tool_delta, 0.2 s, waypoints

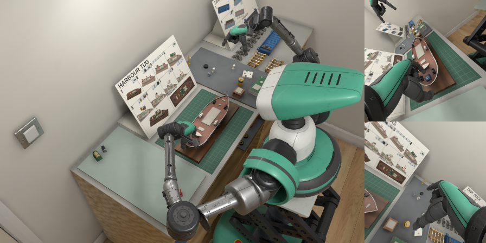R 242 898 1176, -2 100 0, -83 -1 55, 72, tips 15 -12 123, 15 106 124, 6 44 74, -9 40 66, -21 39 60. L 27 1063 765, 3 100 3, -53 5 -85, 36, tips 15 -13 124, 15 -85 125, 6 -44 74, -10 -40 66, -22 -39 59. Base. Camera 1155, 0 77 64, 100 0 0

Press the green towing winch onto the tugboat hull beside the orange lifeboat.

R500500500500500500499t500500500i500500501m500500501r500500500l500500500 L487509488500500497498t500500500i500505500m500500500r500500500l500500500 B500500500
